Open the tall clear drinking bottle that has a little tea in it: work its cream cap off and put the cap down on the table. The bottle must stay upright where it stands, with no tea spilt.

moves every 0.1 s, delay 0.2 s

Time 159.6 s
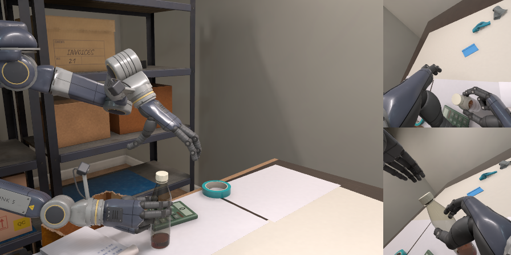C513 R483594437570524567571484431039t527525623i524581625m506578625r490543556l478542551e354568418 L486562436491600502403491521096t515536606i521371607m504370608r487369604l470376585e445538512

hold
Lt500498503i501503503m500501502r500501501
Lt500492508i502510509m501507506r499518508l500506507
Lt501484513i502518514m501515512r500565504l503538520
Lt503481513i502518512m502520514r502581477l507573506
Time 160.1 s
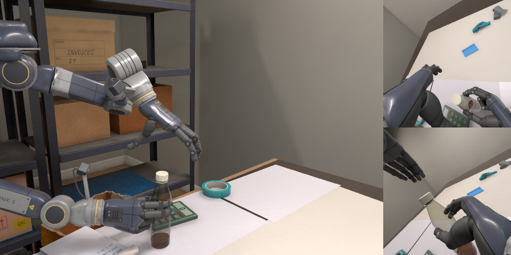C513 R483594437570524567571484431039t527525623i524581625m506578625r490543556l478542551e354568418 L486562437491600502403491521096t515535608i522372609m504370609r487371605l470376585e445538512

Lt500484509i501514508m501517511r503562453l508573470
Ll506541455
Lr501505482l501509472
Ll501501493
Lr500500498l501500498
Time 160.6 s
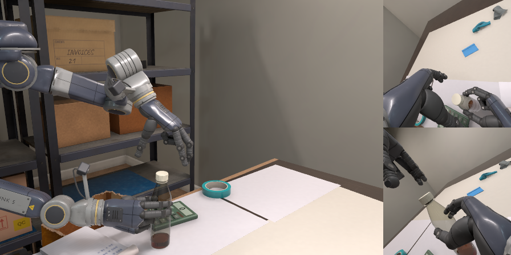C513 R483594437570524567571484431039t527525623i524581625m506578625r490543556l478542551e354568418 L486562437491600502403491521096t516512623i524394624m506393625r490460569l478461565e445538512

hold
hold
Ll500500498
hold
hold
hold
Rt495548474m499471489
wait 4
